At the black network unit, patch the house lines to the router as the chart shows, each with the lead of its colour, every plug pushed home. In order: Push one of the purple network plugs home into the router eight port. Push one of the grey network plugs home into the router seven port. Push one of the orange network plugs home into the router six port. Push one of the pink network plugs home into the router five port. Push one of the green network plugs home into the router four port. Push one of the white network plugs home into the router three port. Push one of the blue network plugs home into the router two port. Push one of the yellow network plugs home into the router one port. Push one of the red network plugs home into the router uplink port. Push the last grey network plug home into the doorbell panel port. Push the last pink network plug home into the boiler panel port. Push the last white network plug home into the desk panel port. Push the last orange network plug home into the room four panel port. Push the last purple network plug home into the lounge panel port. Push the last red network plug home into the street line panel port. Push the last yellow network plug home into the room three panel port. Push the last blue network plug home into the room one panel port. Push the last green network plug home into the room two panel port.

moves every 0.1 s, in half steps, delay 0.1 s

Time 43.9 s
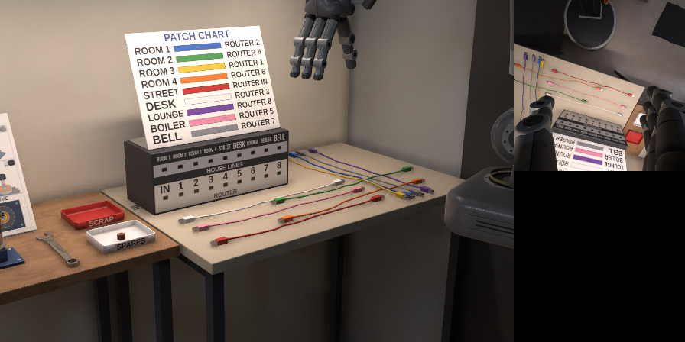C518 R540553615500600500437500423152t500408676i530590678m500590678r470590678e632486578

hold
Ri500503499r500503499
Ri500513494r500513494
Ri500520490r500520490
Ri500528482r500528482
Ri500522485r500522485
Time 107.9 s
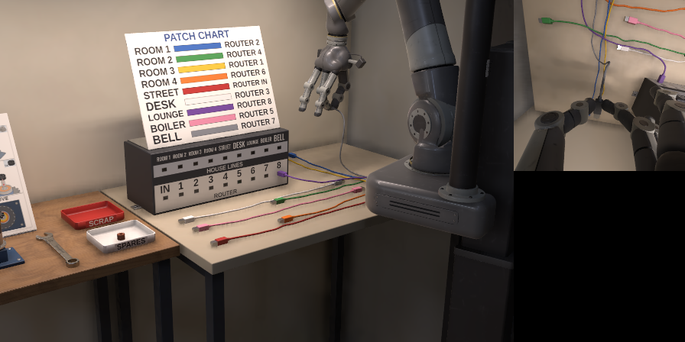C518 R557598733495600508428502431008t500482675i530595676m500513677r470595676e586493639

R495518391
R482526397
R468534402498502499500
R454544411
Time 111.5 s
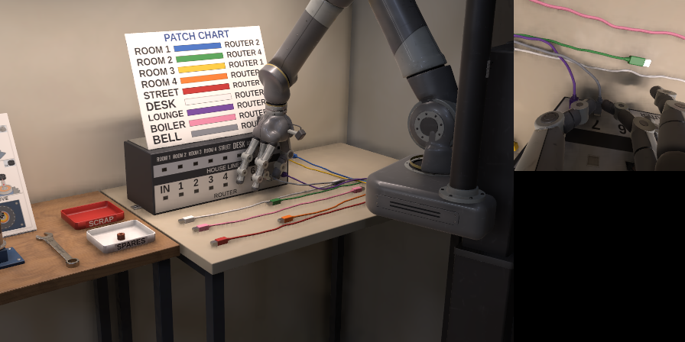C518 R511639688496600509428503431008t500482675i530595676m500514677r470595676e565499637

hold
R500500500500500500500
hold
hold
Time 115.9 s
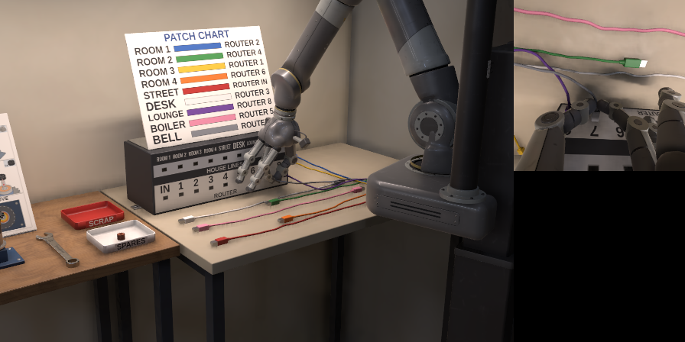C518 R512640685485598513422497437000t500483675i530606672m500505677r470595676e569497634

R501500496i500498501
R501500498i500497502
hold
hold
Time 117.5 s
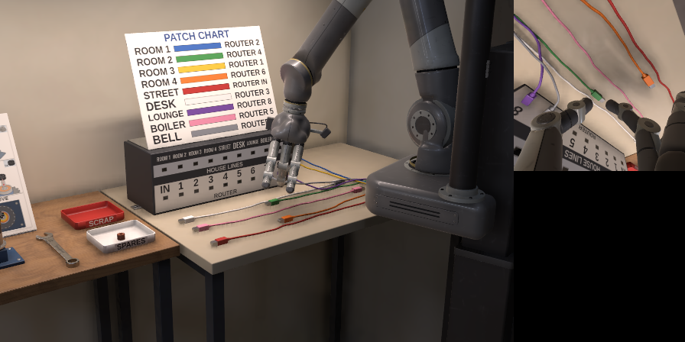C518 R517633659485599499491498400022t500476676i530625657m500521678r470625657e583491626

R507500430502438494500
R507504429500438494500
R508506433501438496500
R507510437501440496500
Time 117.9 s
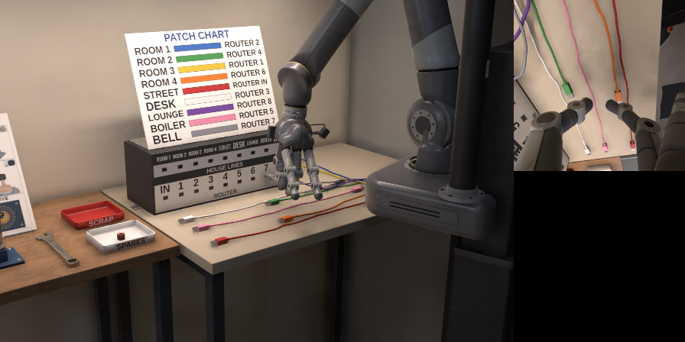C518 R519634643491599495539499408022t500476676i530625657m500521678r470625657e584490622

R505512447501448496500
R505516461501458498500
R504518476501476498500
R503518486
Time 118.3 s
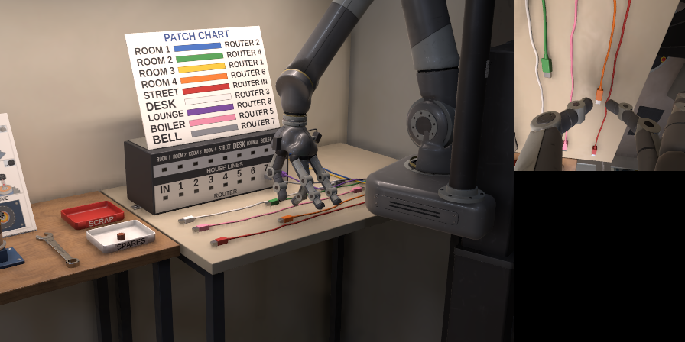C518 R520637633495600494570500428022t500476676i530625657m500521678r470625657e583490622

R498512493
R499506497
hold
hold
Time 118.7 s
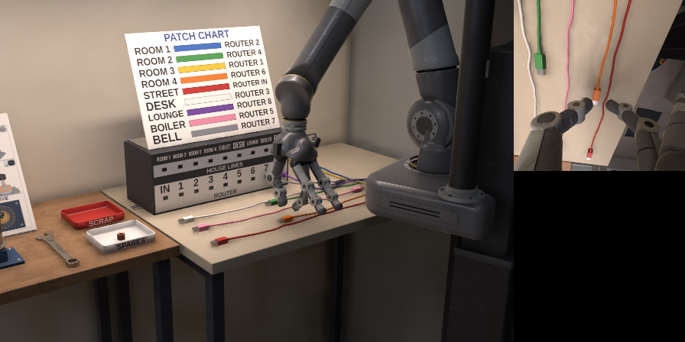C518 R520639631495600494570499429022t500476676i530625657m500521678r470625657e581490623

hold
R501512509501500503500t500501500m500498500
R502526513t500505499i500497502m500492498r500497502
R502534511t500502499i500499500m500497499r500499500
R501534504t500506498i500498502m500492497r500498502
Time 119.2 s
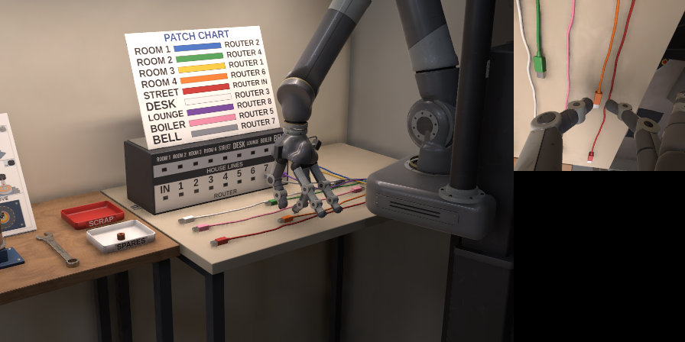C518 R520642633494600495570500429019t500477676i530624657m500519678r470624657e579491625

R500526500t500499501i500502498m500503502r500502498
R501514498t500498501m500503502
R503508499t500500501i500499500m500499500r500499500
R503506499t500504499i500499501m500492497r500499501
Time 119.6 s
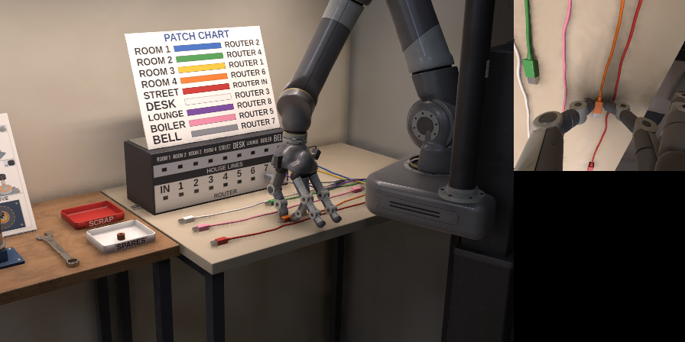C518 R520648633494600495570500429015t500480675i530622659m500518678r470622659e574494629

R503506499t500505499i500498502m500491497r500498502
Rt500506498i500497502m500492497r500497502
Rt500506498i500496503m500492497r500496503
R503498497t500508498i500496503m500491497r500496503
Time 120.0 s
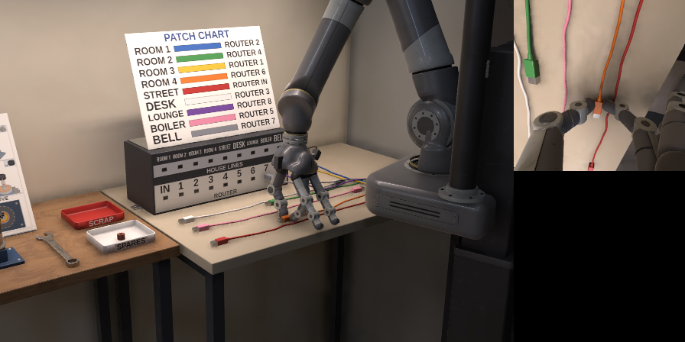C518 R520648634493600495570501429011t500480675i530618663m500515676r470618663e574494629

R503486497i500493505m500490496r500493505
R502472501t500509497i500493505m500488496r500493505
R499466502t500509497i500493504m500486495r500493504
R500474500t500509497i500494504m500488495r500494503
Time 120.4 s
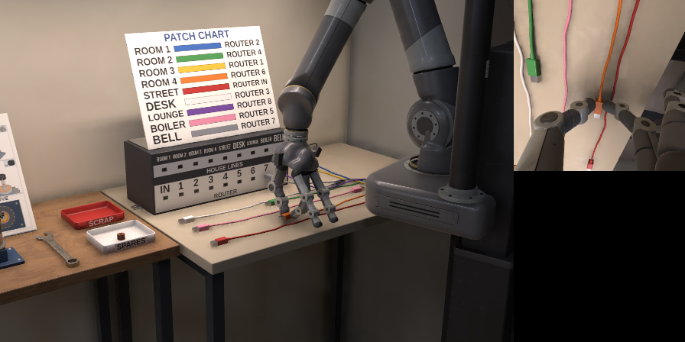C518 R521645633494600495570501429005t500483675i530611668m500512676r470611668e577492627

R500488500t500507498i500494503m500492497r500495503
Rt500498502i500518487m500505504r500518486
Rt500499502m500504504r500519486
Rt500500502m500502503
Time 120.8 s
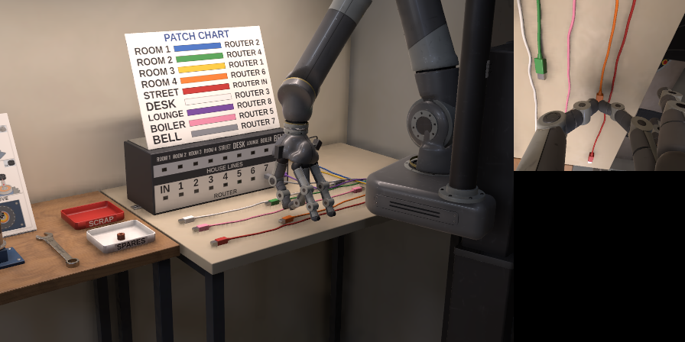C518 R521641633494600495570500429000t500487674i530607670m500507675r470608670e580491625

Rt500502501m500498501
R500498500t500491501m500511501
R498496499
R499494497m500511500
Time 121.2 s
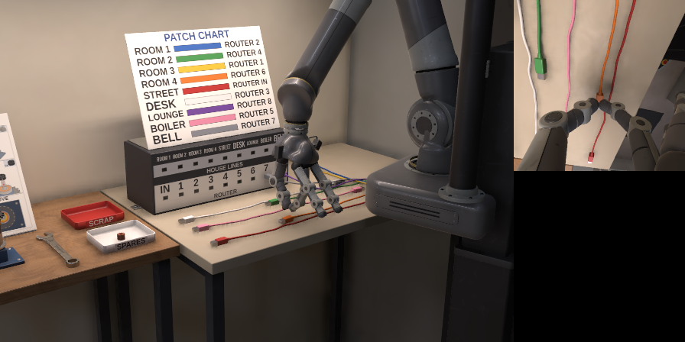C518 R521641633494600495570500429001t500486676i530624657m500510678r470624657e580491625

R499494497
R499496497
R498496499
R498496499
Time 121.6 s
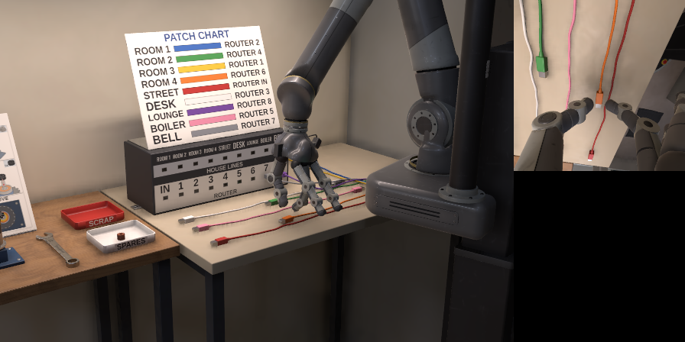C518 R520640633494600495570500429020t500477676i530624657m500521678r470624657e581491624

hold
R500498500
hold
hold
hold
